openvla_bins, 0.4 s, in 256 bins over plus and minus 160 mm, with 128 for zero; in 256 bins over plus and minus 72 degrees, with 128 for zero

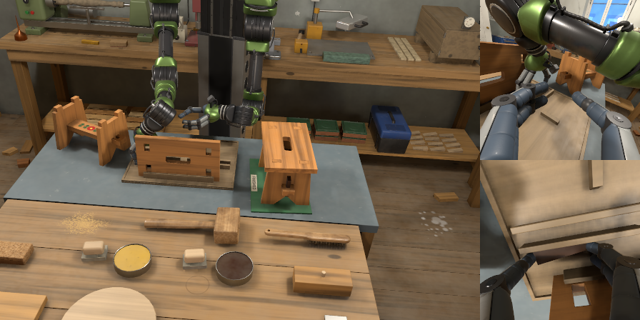R -351 11 1678, -4 82 57, 99 12 -10, 78, tips 0 -45 145, 12 46 147, -12 54 147. L -219 -158 1730, -92 28 -29, -40 -62 67, 36, tips 0 28 145, 12 -26 147, -12 -26 146. Base. Camera 1882, 4 -82 -57

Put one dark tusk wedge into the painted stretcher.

133 105 106 106 131 114 128 128 128 128 128 128 128 128 128 128 103 123 133 128 128 128 74 128 128 128 128 128 128 128 128 128 128 128 128
